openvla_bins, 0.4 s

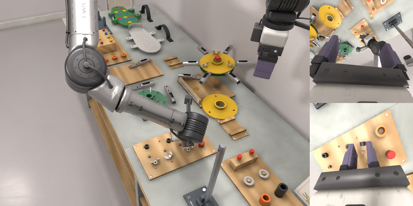R 91 106 905, -9 21 97, 99 -10 11, 24. L 280 -106 675, -1 73 68, -37 63 -68, 94. Base. Camera 756, 0 -73 -68

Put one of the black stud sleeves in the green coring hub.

127 134 151 126 129 130 65 128 128 128 128 128 128 255 128 128 128
